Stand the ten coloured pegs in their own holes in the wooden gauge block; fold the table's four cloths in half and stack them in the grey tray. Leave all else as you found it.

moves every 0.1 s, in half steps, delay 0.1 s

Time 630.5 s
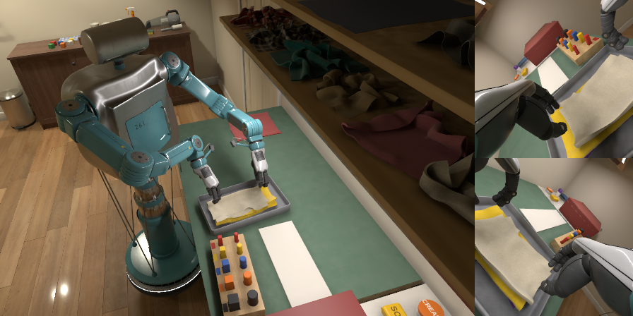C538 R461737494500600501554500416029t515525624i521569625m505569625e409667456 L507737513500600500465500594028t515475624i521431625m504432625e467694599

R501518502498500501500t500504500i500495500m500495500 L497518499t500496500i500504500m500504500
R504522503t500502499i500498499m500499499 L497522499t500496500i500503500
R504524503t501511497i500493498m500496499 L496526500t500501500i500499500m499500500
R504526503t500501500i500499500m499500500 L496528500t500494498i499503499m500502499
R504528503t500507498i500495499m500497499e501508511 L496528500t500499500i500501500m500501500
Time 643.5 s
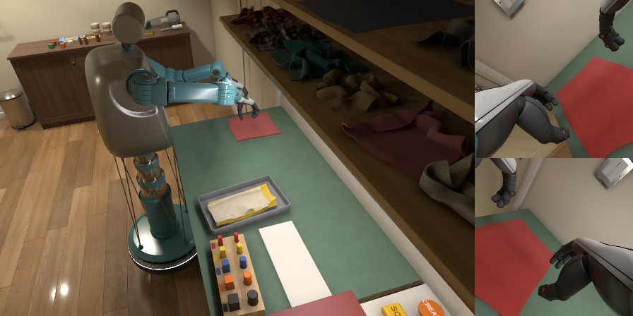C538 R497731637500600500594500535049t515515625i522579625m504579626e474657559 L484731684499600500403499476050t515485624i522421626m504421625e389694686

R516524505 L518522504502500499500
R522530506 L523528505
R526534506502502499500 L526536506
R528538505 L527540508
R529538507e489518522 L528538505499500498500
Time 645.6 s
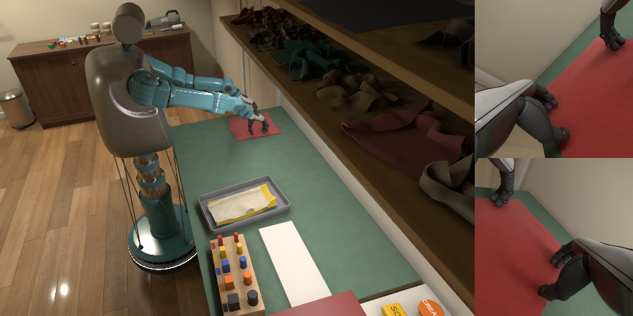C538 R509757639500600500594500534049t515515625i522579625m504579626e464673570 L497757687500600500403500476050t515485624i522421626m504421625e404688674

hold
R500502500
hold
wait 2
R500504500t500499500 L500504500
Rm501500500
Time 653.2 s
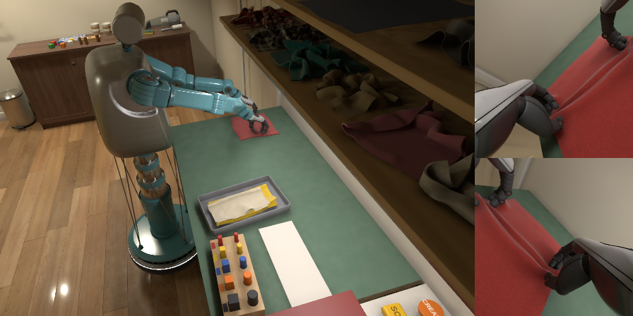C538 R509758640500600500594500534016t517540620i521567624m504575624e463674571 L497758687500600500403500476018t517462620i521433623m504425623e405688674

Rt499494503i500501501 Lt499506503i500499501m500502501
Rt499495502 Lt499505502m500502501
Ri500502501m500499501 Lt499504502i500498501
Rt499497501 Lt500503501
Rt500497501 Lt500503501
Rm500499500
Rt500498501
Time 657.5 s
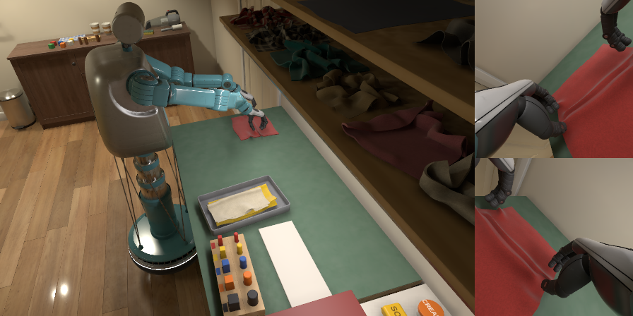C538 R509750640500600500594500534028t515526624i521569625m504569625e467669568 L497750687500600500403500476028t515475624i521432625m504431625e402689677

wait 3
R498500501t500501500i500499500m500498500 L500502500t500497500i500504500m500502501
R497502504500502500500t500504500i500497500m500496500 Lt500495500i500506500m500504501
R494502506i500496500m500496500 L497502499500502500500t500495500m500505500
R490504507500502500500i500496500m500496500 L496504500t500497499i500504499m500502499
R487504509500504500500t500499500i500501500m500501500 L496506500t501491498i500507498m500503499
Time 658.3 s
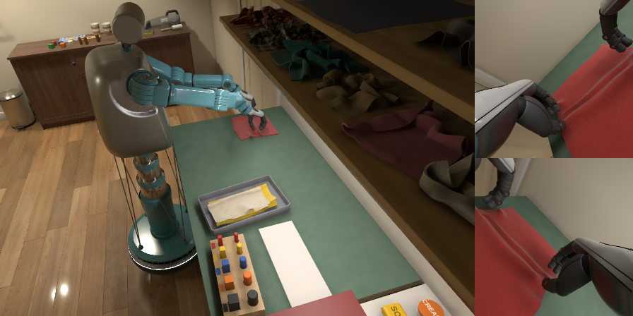C538 R508750640500600500595500533021t515529624i521565625m504565625e467669569 L496750687500600500403500477019t515470624i521437626m504435626e402689677

R487504509500504500500t500506499i500497500m500498500 L495506498500502500500t500499500i500501500m500501500
R487506509500504500500t500500501i500499500m500499500 L495506498t500496499i500502499m500502499
R490508510500504500500t500503499i500497499 L496506500t499504501i500496501m500500501
R491510509t501512497i500492498m500495499 L497510499
R496512505500502500500t500502500i500499500m500499500 L498514501t500503501
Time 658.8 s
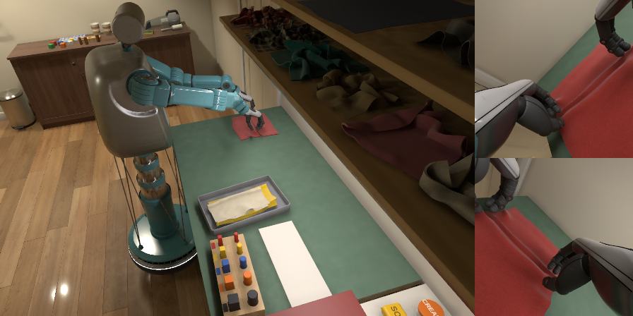C538 R505752643500600500596500529015t515533624i521562624m504563625e465671572 L495752687500600500402500478014t515467624i521439625m504437625e401690677

R498516501t500505499i500498500m500499500 L500516500
R500518500t499493502i500504502m500502501 L502516499m500500499
R500516500i500503501 L500516500
R500512500 L500512500
R500510500m500501500 L500510500
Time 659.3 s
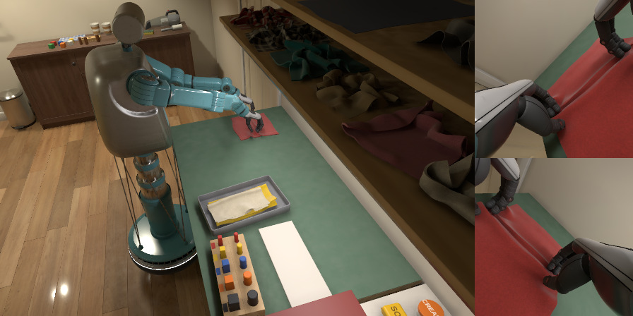C538 R505756643500600500596500529015t515532624i521562625m504562625e462673574 L495756687500600500402500478017t515469624i521437626m504437625e401690676

R500510500 L500508500
hold
hold
hold
hold
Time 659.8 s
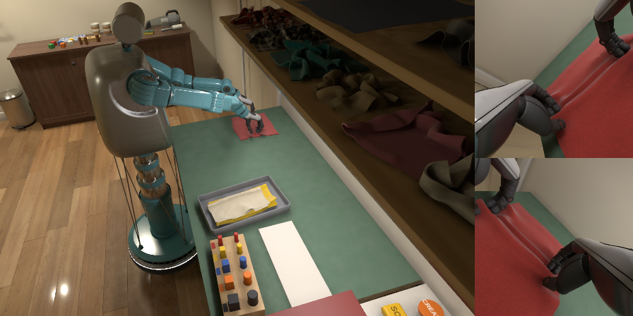C538 R505757643500600500596500529017t515531624i521563625m504563625e461674574 L495757687500600500402500478017t515469624i521437626m504437625e402690675

hold
R502500499t500505500i500495500m500495500 L503500501t500495500i500506500m500504500
R504500500 L505500502
R505500502t500505500i500495500m500495500 L505500502t500495500i500506499m500504500
R505502502t500505500i500495500m500495500 L504502500t500496500i500506499m500504500
Rt500505500i500495500m500495500 L505502502t500496500i500505500m500504500
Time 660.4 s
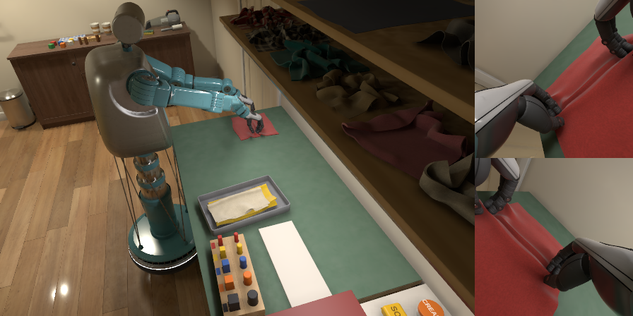C538 R506757643500600500596500529006t515536625i521558625m504558625e461674575 L496757687500600500402500478007t515464624i521444625m504441625e403689675

R504500500t500505500i500494500m500495500 L505500502t500495500i500504500m500504500
Rt500506499i500493499m500494499 Lt500494500i500506500m500505500
R503502501t500505499i500492498m500494499 Lt500493499i500506499m500505500
Rt500504499i500496499m500493499 Lt500497498i500507498m500506499
Rt500506498i500496499m500498499 L500502500t500497498i500503499m500507499
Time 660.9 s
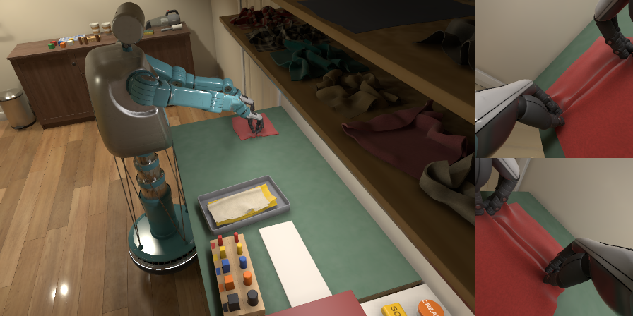C538 R507757643500600500596500529002t515536626i522553626m504552626e460674575 L497757687500600500402500478003t516464626i521447626m504446626e405688674

Rt501517495i499490496m501495497 Lm500507499
Rt503527490i498483493m501492495 Lt500489497i499505498m500502498
Rt504532486i497480490m501490494 Lt501478493i499512495m500504496
Ri497480491 Lt502469488i498518492m501507495
Lt503468487i498519491m501509495
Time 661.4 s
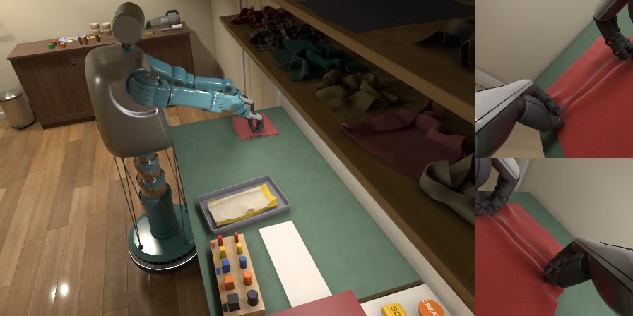C538 R506757644500600500596500529000t515538625i523553626m505552626e460674576 L497757687500600500402500478001t516464625i522448626m504448626e405688674

hold
Ri499479491
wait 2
R501498497 L500498500
R501494497 L500492500t503470487
R499488498 L500488500
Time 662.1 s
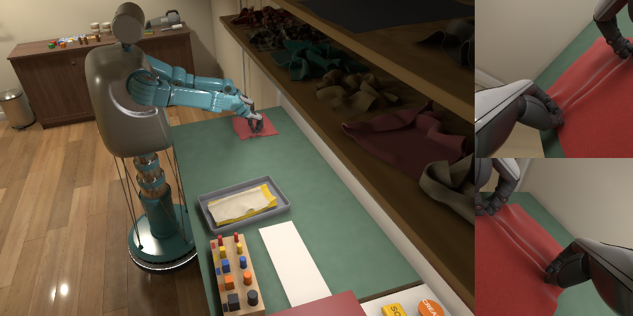C538 R506757643500600500596500529000t514538625i520553626m505551626e461674575 L497757687500600500402500478000t515463625i520448626m504448626e404688674

R500482500 L500482500
R498476501 L498476501
R498474501 L498472501
R499472498 L498472501
R499472498e518476490 L497472499
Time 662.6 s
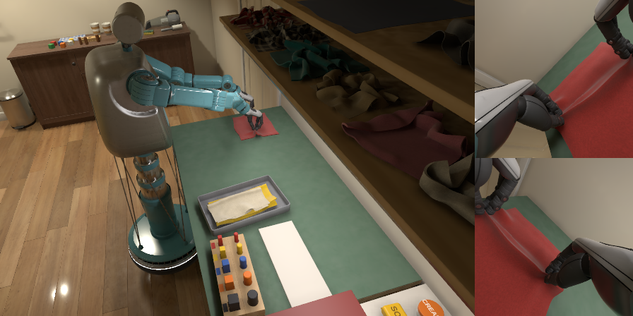C538 R506751643500600500596500529000t514538625i520553626m505551626e464671573 L496751687500600500402501478000t515463625i520448626m504448626e402689676

R499470498 L497472499
R498470501 L497472499
R498470501 L500472500
R499472498 L500472500
R499472498 L500470500
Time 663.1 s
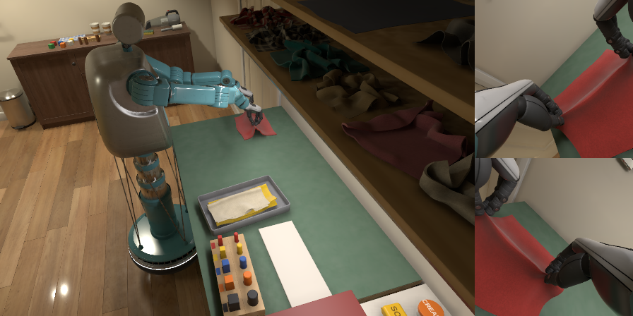C538 R506744643500600500596500529000t514538625i520553626m505551626e467666570 L496744687500600500402500478000t515463625i520448626m504448626e400690679

R498472501 L497470499
R498476501 L498474501e499492514
R500480500 L498480501
R500486500 L500486500
R499490498 L499490498
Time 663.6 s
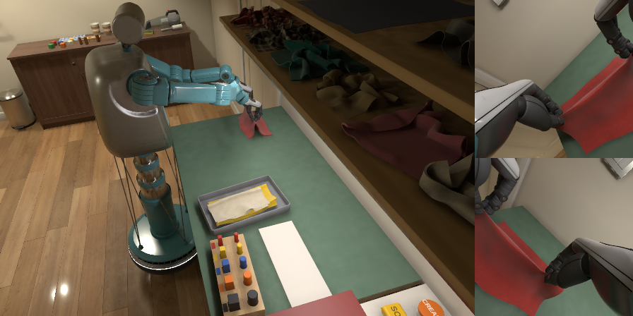C538 R506737643500600500596500529000t514538625i520553626m505551626e470663568 L496737687501600500402501478000t515463625i520448626m504448626e399689682

R499494498 L500494500
hold
hold
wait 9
R500492500 L500494500
R500484500 L500486500
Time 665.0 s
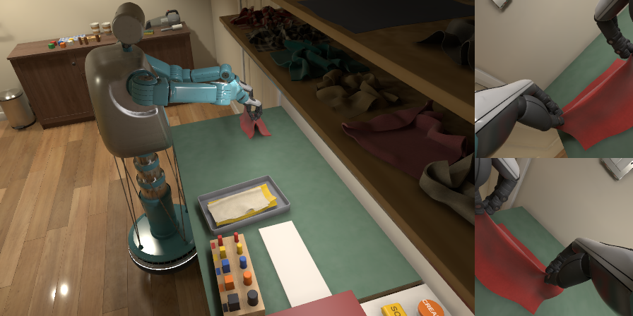C538 R505736643500600500596500529000t514538625i520553626m505551626e470662568 L496736687500600500402500478000t515463625i520448626m504448626e399688682

R500476500 L500474500
R500470500 L500468500
R500460500 L501460502
R500452500e510468493 L500454500
R500450500e510466493 L500450500
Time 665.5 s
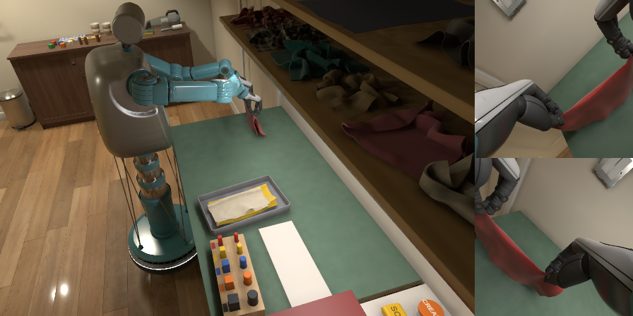C538 R505728643500600500596500529000t514538625i520553626m505551626e472658566 L496728687501600500402501478000t515463625i520448626m504448626e399687684

R496454500e508470493 L497454499501502502500
R486462499501504502500 L491462500501504502500
R475470500500506500500 L483470502500508500500
R463480499498508501500 L474480503500510500500
R454484500498510501500 L471484502498510501500
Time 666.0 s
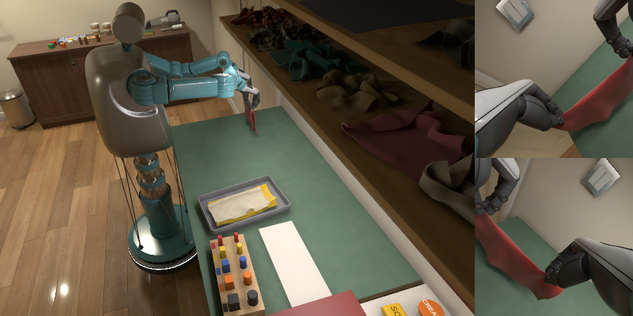C538 R502718643500600500597500526000t514538625i520553626m505551626e474652565 L493718687500600501402500482000t515463625i520448626m504448626e399685687

R452486499500510500500 L470488503498512501500
R452488499500510500500 L469488501500512500500
R450488500500510500500 L467490502500512500500
R450488500498510501500e495492516 L469488501500512500500
R450488500498510501500e494488519 L469488501499512503500
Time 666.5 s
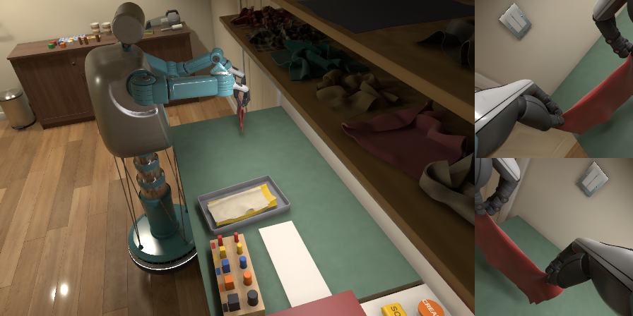C538 R489714643500600501599500517000t513538625i520553626m505552626e473651566 L485715688501600500400501492000t515463625i520448626m504448626e392687692

R452490499498510501500 L469488501499512503500
R452488499500512500500 L469488501500512500500
R451488502500512500500 L469488501500512500500
R451488502498510501500 L469488501500512500500
R453488501498510501500 L470488500498512501500
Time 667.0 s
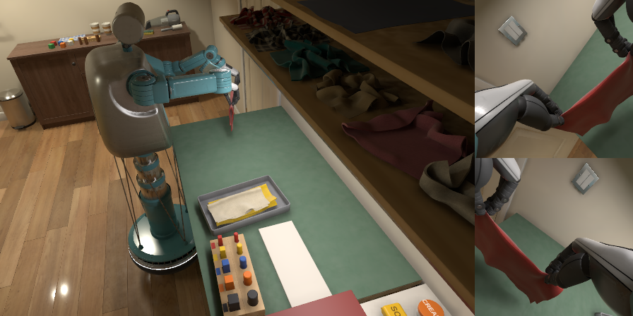C538 R476711643500600500600500507000t513538625i520553626m505552626e471649571 L477711688500600501400500503000t516463625i520448626m504448625e386687696

R451488502500510500500 L470488500498512501500
R451488502500510500500 L470488500501512502500
R450488500500510500500 L469488501501512502500
R453488501498510501500e485496526 L469488501498512501500
R458490502498510501500 L472490499498510501500
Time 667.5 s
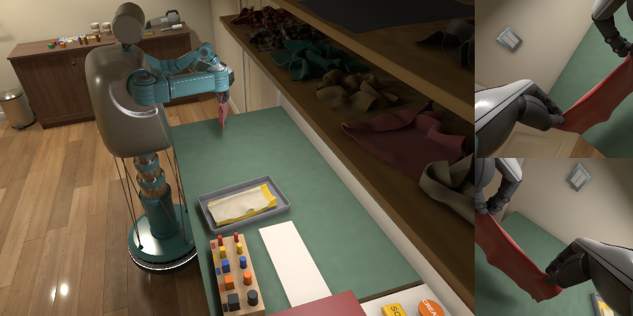C538 R463708643500600500600500498000t513538625i520553626m505552626e468650577 L469708688500600501401500514000t516463625i520448626m504448625e380687700

R464492501498508501500 L477492499500508500500
R473494501500506500500 L484494500500506500500
R482496501 L491494500500504500500
R491498500 L496496500
hold
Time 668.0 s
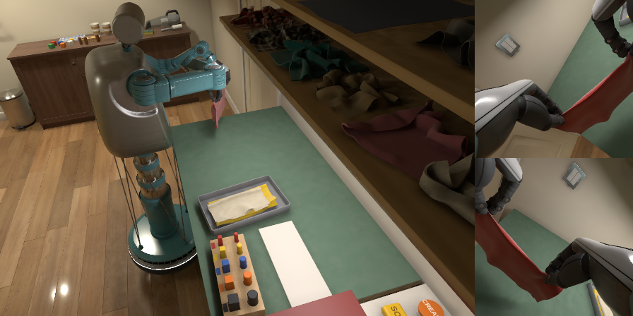C538 R456706643500600500600500492000t513538625i520553626m505552626e465650582 L464706688500600500402500520000t516463625i520448626m504448625e376687703

L500500500
hold
hold
hold
hold
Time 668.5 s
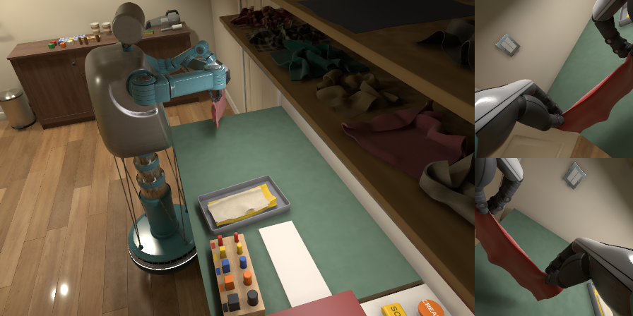C538 R455706643500600500600500493000t513538625i520553626m505552626e465650582 L464706688500600500402500520000t516463625i520448626m504448625e376687703

hold
hold
hold
hold
hold
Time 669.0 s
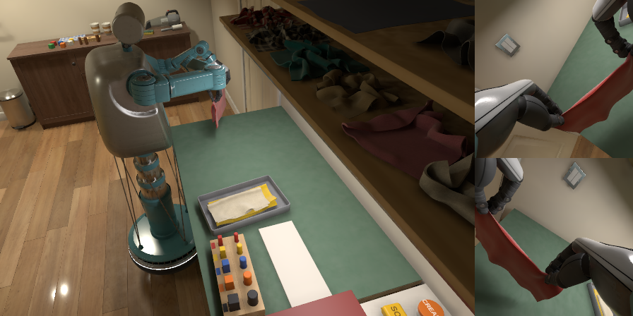C538 R455706643500600500600500493000t513538625i520553626m505552626e465650582 L464706688500600500402500520000t516463625i520448626m504448625e376687703

hold
hold
hold
hold
hold
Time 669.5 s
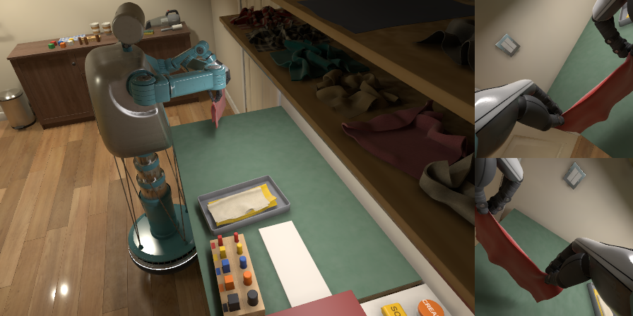C538 R455706643500600500600500493000t513538625i520553626m505552626e465650582 L464706688500600500402500520000t516463625i520448626m504448625e376687703

hold
hold
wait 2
B500499496
B501497487
B501494477
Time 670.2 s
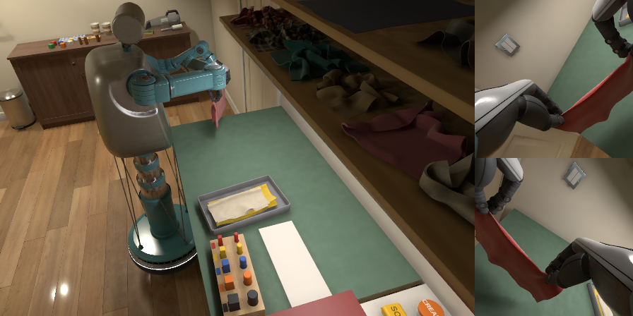C538 R456706643500600500600500492000t513538625i520553626m505552626e465650581 L464706687500600500402500520000t516463625i520448626m504448625e376687703

B501491468
R501500497 B501489459
B502488451
B502486443
Rt506531487 B502484437
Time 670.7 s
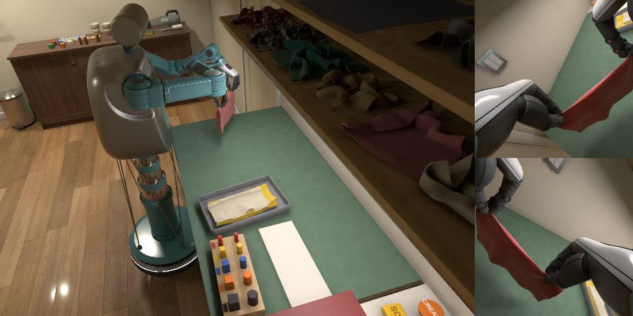C538 R465706626500600500598500479000t513538625i520553626m505552626e466650564 L479706669500600500406500533000t516463625i520448626m504448625e394687696

B502482431
B502481427
B502480423
B502480421
B502479420
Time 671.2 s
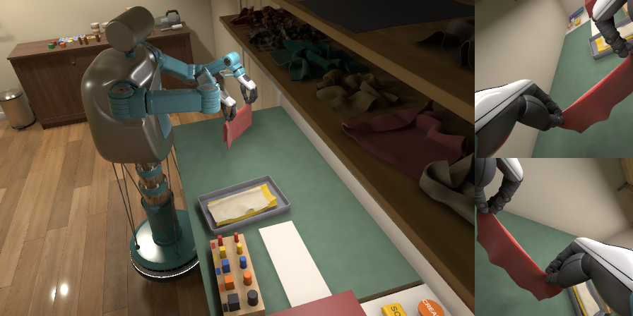C538 R476706590500600500589500454000t512538625i520552626m505552626e461650530 L501706628500600500418499557000t516463625i520448626m504448625e426687676

B502479420
B502480422
Ri499480491 B502481424
B502482428
B501483433
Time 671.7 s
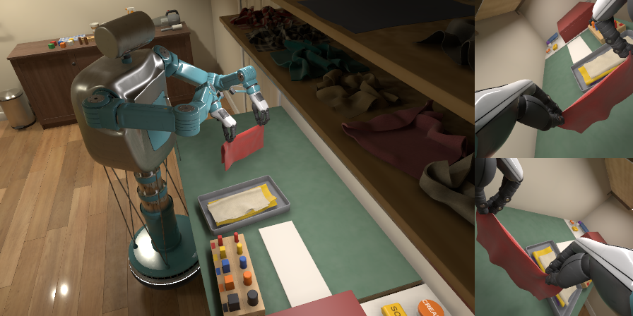C538 R477706547500600500571500430000t511538625i520552626m505553626e444650494 L512706575500600501439499579000t516463625i520448626m504448625e455687644

B501484439
B502486446
B502488454
B501490462
B501493471
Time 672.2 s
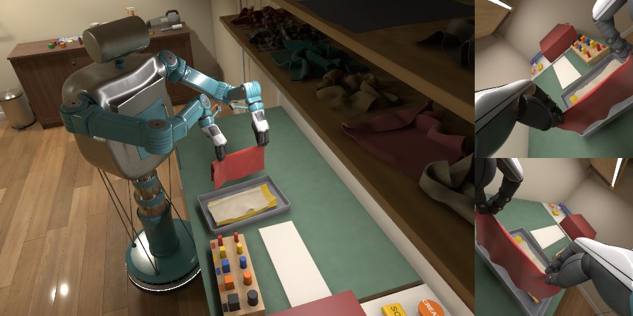C538 R469706516500600500554500416000t511538625i521552626m505553626e425650472 L509706536500600501458499591000t516462625i520448626m504448625e469687616

B501495480
B501497490
hold
hold
hold
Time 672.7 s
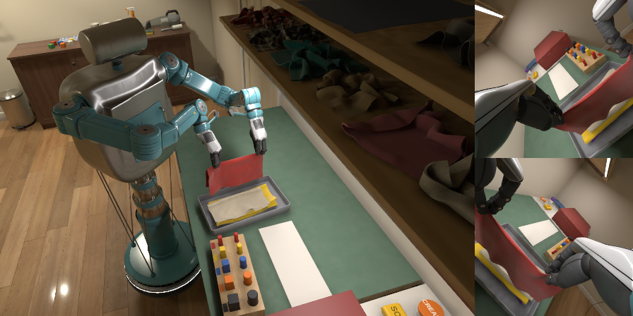C538 R465706507500600500548500412000t511538625i521551626m505553626e419650466 L507706524500600501464499593000t516462625i520448626m504448625e472687607

hold
hold
hold
hold
hold
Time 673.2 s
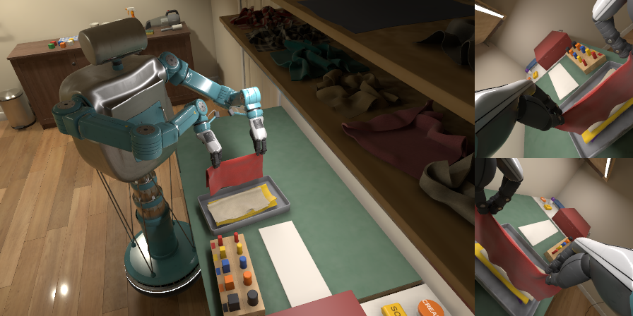C538 R465706508500600500548500412000t511538625i521551626m505553626e419650466 L507706525500600500464500593000t516462625i520448626m504448625e472687607

hold
hold
hold
hold
hold
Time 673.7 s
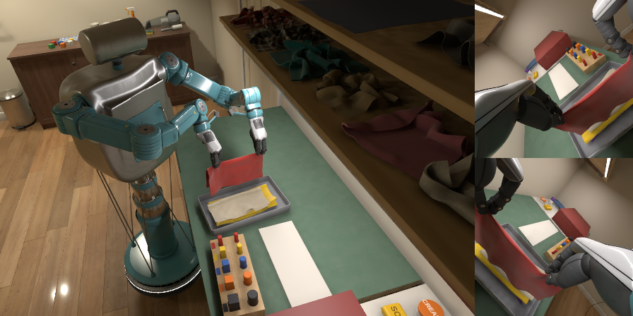C538 R465706508500600500548500412000t511538625i521551626m505553626e419650466 L507706525500600500464500593000t516462625i520448626m504448625e472687607

hold
hold
hold
hold
hold
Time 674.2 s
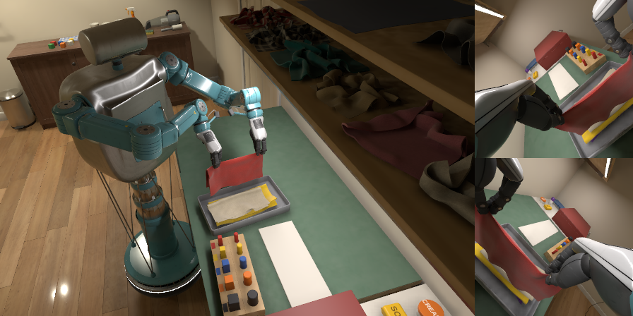C538 R465706508500600500548500412000t511538625i521551626m505553626e419650466 L507706525500600500464500593000t516462625i520448626m504448625e472687607

hold
hold
hold
hold
hold
hold
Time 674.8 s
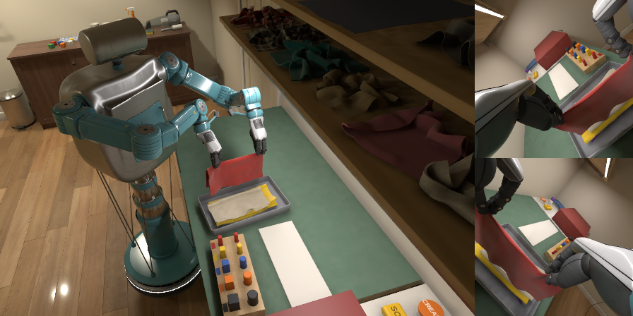C538 R465706508500600500548500412000t511538625i521551626m505553626e419650466 L507706525500600500464500593000t516462625i520448626m504448625e472687607

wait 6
R500504500 L500504500
R498508501 L498508501
R498512501 L497512504
R496514502 L497514504
R496520502 L497518504
R497524504 L496522505
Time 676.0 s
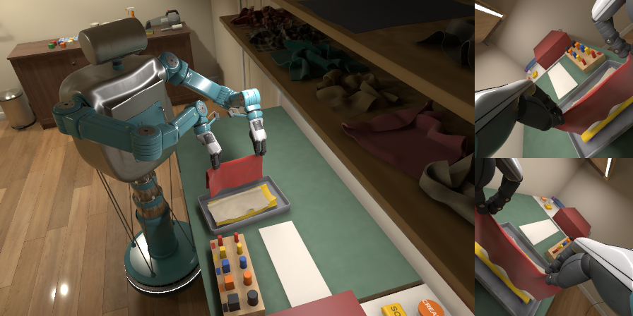C538 R465709508500600500548500412000t511538625i521551626m505553626e419651466 L507709525500600500463500593000t516462625i520448626m504448625e471687608

R497524504 L496524505
R496524502e496522502 L497526504
R497524499 L498526501500498500500
R500524496 L501524497
R504522491 L502520492
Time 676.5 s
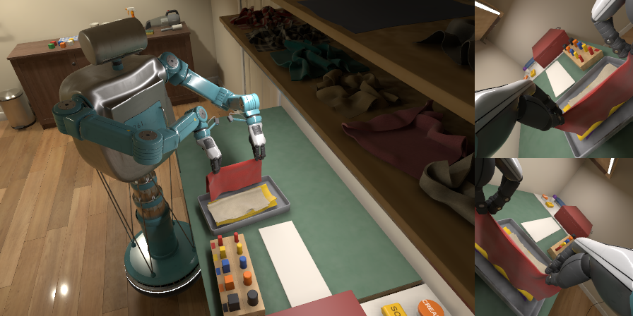C538 R464715508500600500548500412000t511538625i521551626m505553626e418656467 L506715526500600500463500593000t516462625i520448626m504448625e469690610

R506518485 L507518487
R507514483 L508514482
R507512480 L509512479
R509510479 L509510479
R508510477 L507510480
